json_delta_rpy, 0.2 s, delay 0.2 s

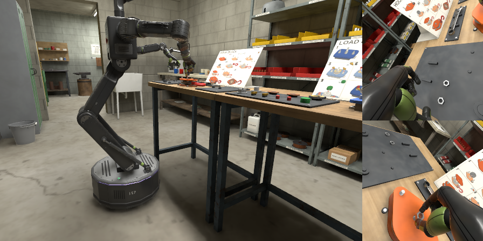R 468 -104 939, 0 0 -100, 79 61 0, 5, tips 15 33 124, 15 62 125, 7 45 63, -10 43 56, -22 42 50. L 516 298 979, 0 -1 -100, -82 58 -1, 34, tips 15 -13 109, 15 -81 111, 6 -43 74, -10 -40 66, -21 -39 60. Base. Camera -161 -1466 996, 38 89 -26, 92 -39 1

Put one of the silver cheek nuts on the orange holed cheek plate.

{"right": {"position": {"x": 1.3, "y": 0.0, "z": -4.0}, "grip": 0.00}, "left": {"grip": 0.36}}
